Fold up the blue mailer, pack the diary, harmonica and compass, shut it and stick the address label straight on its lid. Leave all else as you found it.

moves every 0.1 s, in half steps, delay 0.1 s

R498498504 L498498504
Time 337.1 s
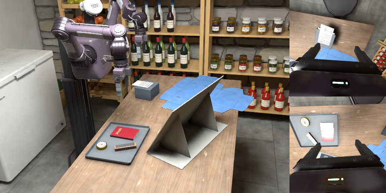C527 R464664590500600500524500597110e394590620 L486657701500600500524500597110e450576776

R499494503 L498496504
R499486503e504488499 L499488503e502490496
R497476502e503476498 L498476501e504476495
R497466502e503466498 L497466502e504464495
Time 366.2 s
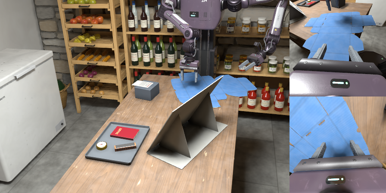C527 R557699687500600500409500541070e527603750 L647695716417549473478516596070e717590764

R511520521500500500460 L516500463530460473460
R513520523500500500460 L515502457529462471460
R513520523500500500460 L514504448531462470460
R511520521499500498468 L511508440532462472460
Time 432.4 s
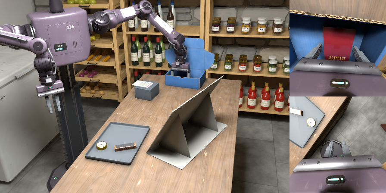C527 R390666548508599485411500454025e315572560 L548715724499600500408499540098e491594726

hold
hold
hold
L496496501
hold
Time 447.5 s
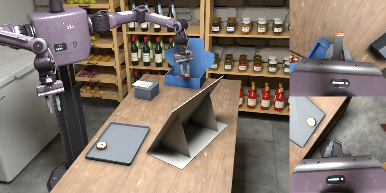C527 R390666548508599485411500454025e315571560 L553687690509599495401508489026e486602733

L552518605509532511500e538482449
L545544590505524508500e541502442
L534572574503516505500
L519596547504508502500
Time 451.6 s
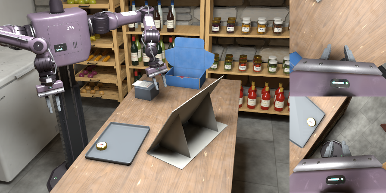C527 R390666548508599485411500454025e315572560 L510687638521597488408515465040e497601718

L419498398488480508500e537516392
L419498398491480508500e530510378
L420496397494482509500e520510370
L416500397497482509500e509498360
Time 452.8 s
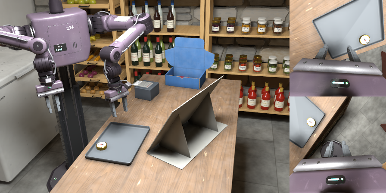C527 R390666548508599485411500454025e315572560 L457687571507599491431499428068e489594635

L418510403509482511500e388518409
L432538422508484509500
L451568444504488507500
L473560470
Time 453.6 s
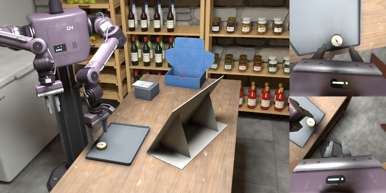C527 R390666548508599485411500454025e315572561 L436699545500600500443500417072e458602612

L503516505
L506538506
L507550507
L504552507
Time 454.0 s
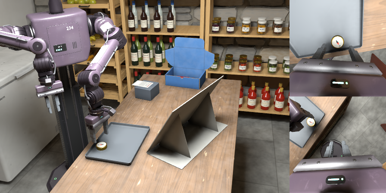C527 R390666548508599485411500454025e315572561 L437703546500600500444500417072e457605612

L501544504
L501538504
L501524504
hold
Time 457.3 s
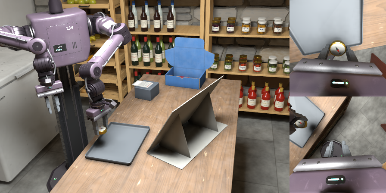C527 R390666548508599485411500454025e315572561 L439693550501600498442499418050e466598616

L565478599490516492500
L566486605490518492500
L565492606492518491500
L565494606492516491500
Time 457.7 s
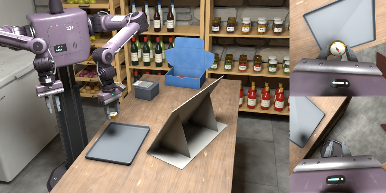C527 R390666548508599485411500454025e315572561 L453686570506599490433497426050e487590634

L565496606493516493500
L566496605495518492500e547494612
L566496605498518489500e537498615
L565496606499516491500e527508626
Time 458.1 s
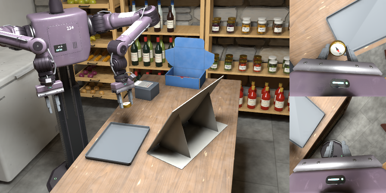C527 R390666548508599485411500454025e315572561 L468685593511598483424497436050e501589659

L565498606502514492500e516514630
L565498606503516491500
L566498608506516491500
L566500608509514492500
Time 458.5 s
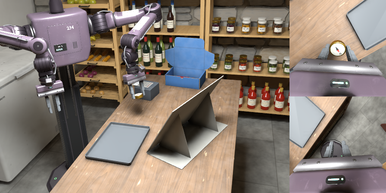C527 R390666548508599485411500454025e315572560 L483685615515597481416503446050e505592689

L566500608511514491500
L566500608512516490500
L564500609513516491500e441532603
L564500609513514494500e437506589
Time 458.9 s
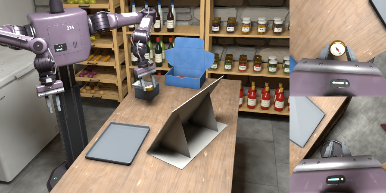C527 R390666548508599485411500454025e315572560 L497685639520597486411512457050e496604719

L564500609512514497500e438484577
L563498607511516498500e441464563
L563500607510518501500e444458549
L563500607508518502500e451472539
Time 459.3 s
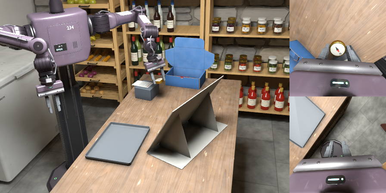C527 R390666548508599485411500454025e315572560 L512686663521597492407517468050e481601738

L562500605508516505500e461486528
L560502606505516508500e473492518
L558504608506518513500e488492508
L557504606506518513500
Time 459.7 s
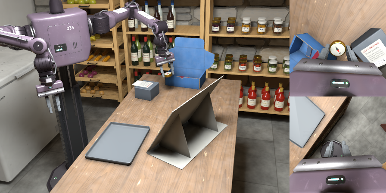C527 R390666548508599485411500454025e315572560 L526686686516599495403515481050e472597745

L556508604507516514500e522474483
L555514603507516514500
L551532596505516511500
L545554587503512508500
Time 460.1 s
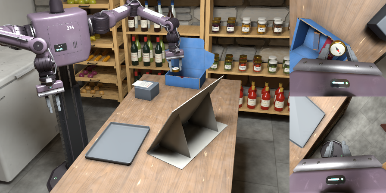C527 R390666548508599485411500454025e315572560 L540689709504600498400504494050e476593742

L529584560502506503500
L514602532503502501500
L503580512
L498544504501500497512
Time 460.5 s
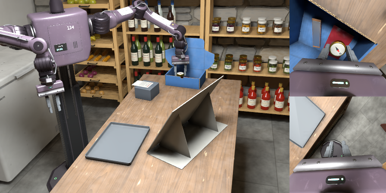C527 R390666548508598485411500454025e315572560 L547706722499600500400499500050e485596734

L496516501
hold
L496500501500500500500
hold
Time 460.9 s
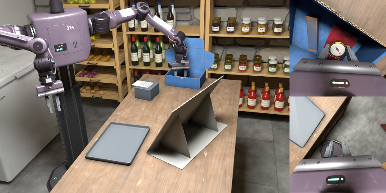C527 R390666548508599485411500454025e315572560 L547712723500600500400500500050e487597732

hold
hold
hold
hold
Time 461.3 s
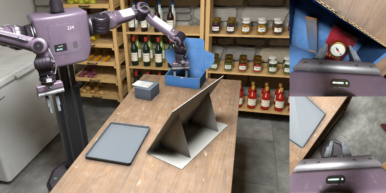C527 R390666548508599485411500454025e315572560 L547713723500600500400500500062e487597732

hold
hold
L496498498
L495498496
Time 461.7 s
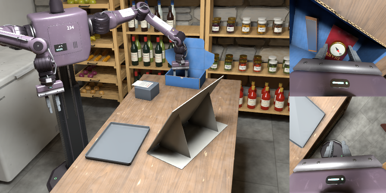C527 R390666548508599485411500454025e315572560 L547712723500600500400500500062e487597732

L495498496
hold
hold
hold
L496444498e480496520
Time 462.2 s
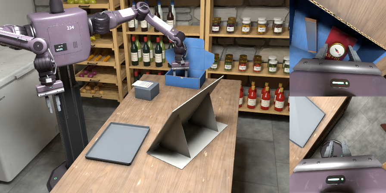C527 R390666548508599485411500454025e315572560 L547712722500600500400500500062e487597732

L493392490
L477388465498496497500
L462410434496494493500
L454442408492490488500e460496531
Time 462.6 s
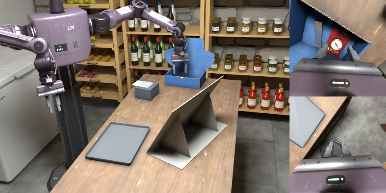C527 R390666548508599485411500454025e315572560 L545696718501600499400501499062e480593739

L448472391488486486500e464510529
L443488384487486484500e474514519
L442494385487486484500e484514513
L442496385487486484500e498514504
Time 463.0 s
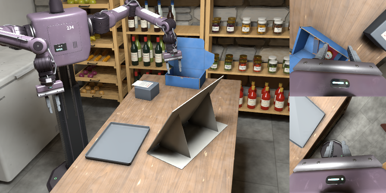C527 R390666548508599485411500454025e315572560 L534688695512599493401511490062e472594745

L441496384486486485500e515512490
L441496384486486490500e528514481
L440496386486486493500e545518470
L441496384484486494500e555516459
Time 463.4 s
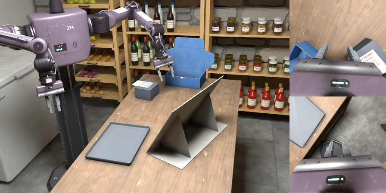C527 R390666548508599485411500454025e315572560 L521687670523596485404520478062e474597744

L439498385483486497500
L439496385483486499500
L437496386482486502500
L437496386482488505500
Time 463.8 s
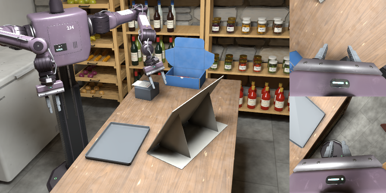C527 R390666548508599485411500454025e315572560 L508687644528593477408519465062e487600732

L436496384483488507500
L437492386484486508500
L437484386487486509500
L438472390493488512500e536498357
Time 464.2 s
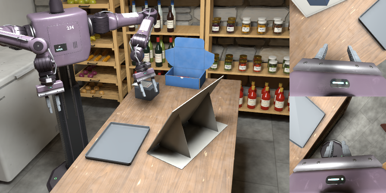C527 R390666548508599485411500454025e315572560 L495686619526591468411510455062e501603709

L439460396503488515500
Re502500499 L443438409515488519500e506460348
L447426430523490523500e488434365
L469446460516492513500e487444422
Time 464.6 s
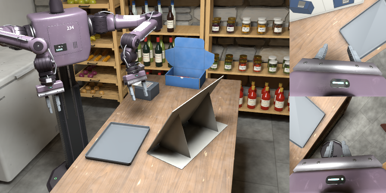C527 R390666548508599485411500454025e315572560 L482678596519594472415501447062e506599677

L489480490
L499498506501500502500
hold
L501500502
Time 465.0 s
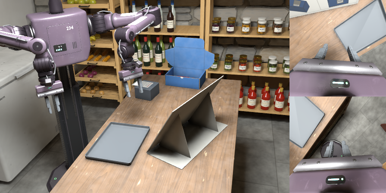C527 R390666548508599485411500454025e315572561 L478671591514597480417500444062e504592668

hold
hold
B499501499
B494504498
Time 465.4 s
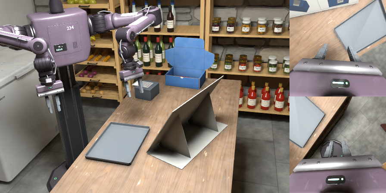C527 R390666548508599485411500454025e315572560 L478671591513597480417500444062e504592668

B486509496
B478515493
B471520491
B465524489
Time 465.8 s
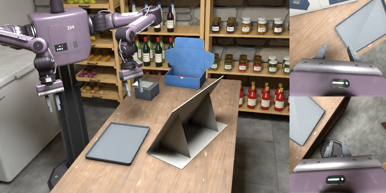C527 R389666553508599485411500455025e314572568 L478671595513597480417500445062e505592673

B460527487
B455531485
B451534484
B448536483
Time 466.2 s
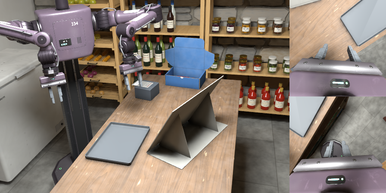C527 R386666574507599484409500458025e312572591 L477671613512597479415500448062e507592689

B446537482
B444538482
B443539482
B444539482
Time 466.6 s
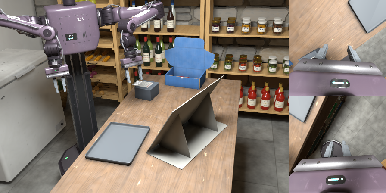C527 R384666603506599484407500463025e311572623 L477671636511597479412500453062e511592710

B445538482
B448537482
B451535483
B454532485
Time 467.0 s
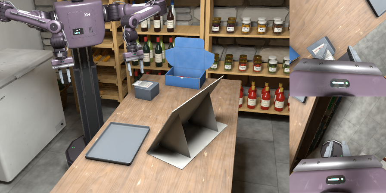C527 R384666632505598484405500468025e312572656 L478671660510597478409500458062e516592731

B459528487
B464524489
B470520490
B477515492
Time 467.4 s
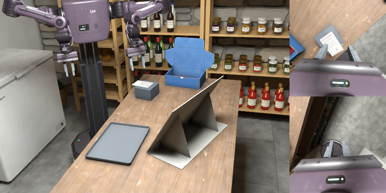C527 R385666654505598483404500473025e314572681 L480671678509597478408500462062e521592748

B485510495
B492506497
B496503498
B494506494
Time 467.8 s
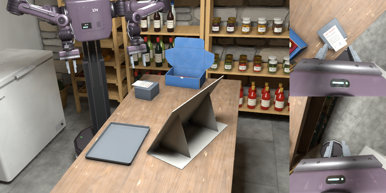C527 R385666663504598483403500474025e315572691 L481671685508597477407500463062e523592754

B488512487
B481521479
B474528473
B468534467
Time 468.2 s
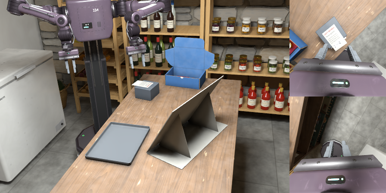C527 R383666668504599484402500478025e315572700 L480671687508597478406500467062e525592756

B464539462
B461544457
B459547454
B457549452
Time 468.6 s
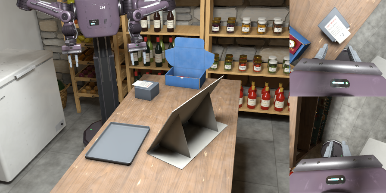C527 R383666690502598483401500489025e318572729 L481671698505597476403500478062e533592760

B456549452
B456550451
B457549452
B459547454
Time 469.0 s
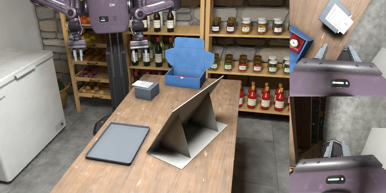C527 R385666717499599483400500504025e327572766 L483671711502597476400500493062e544592764

B462543458
B466538462
B470533467
B475527473
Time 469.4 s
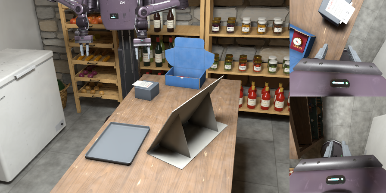C527 R391666741497598483401500517025e339572796 L487671721498597476400500506062e554592766

B481520480
B488512487
B495506494
B499504498
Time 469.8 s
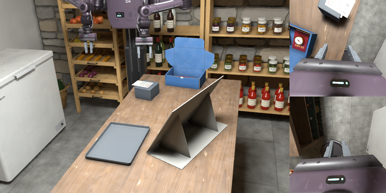C527 R395666752496598483403500524025e346572811 L490671726497597476401499512062e559592767

B499508497
B499515495
B498523492
B497531490
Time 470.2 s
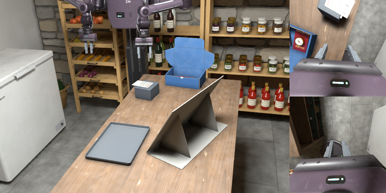C527 R396666752496599484403500525025e350572812 L490671725497597476401500513062e562592765

B497537487
B497542485
B497547484
B496552482
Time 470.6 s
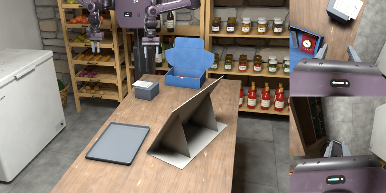C527 R409666753495598483404500528025e363572814 L502671722496597476401500517062e574592760

B496556481
B496559479
B496561479
B496563478
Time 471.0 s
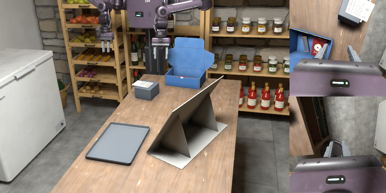C527 R426666752494599484406500534025e385572816 L518671716494597477403500523062e592592749

B496564478
B497564478
B496563478
B496561478
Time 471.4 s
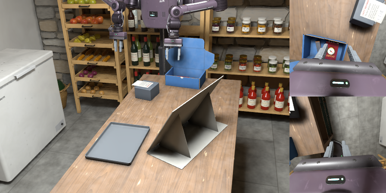C527 R448666750493599484408500540025e411572816 L537671708493597477404500529062e613592736

B496559479
B497556481
B497552482
B497547484
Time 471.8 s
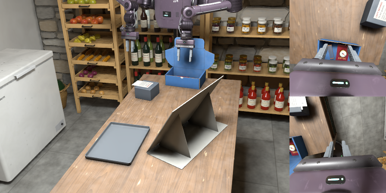C527 R467666747492599485411500546025e434572816 L553671699491597478406500535062e631592722

B497542486
B497536488
B497530489
B498523491
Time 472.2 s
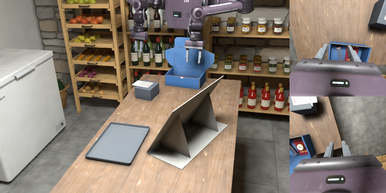C527 R481666743491599485413500550025e451572814 L565671692490597478408499540062e643592712

B499516494
B499509497
hold
hold
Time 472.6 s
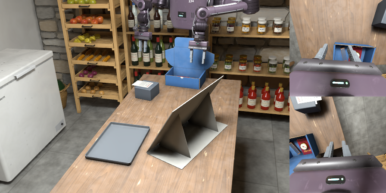C527 R487666742491599485414500552025e458572813 L569671689490597478409499541062e648592707

R522492512502524492500 L515488519507478503500e509480506
R545484518505548485500 L535480532513456506500e522462515
R558482519506556484500 L546478537517448508500e528460520
R557482518506556484500 L545480540519446507500e529460522
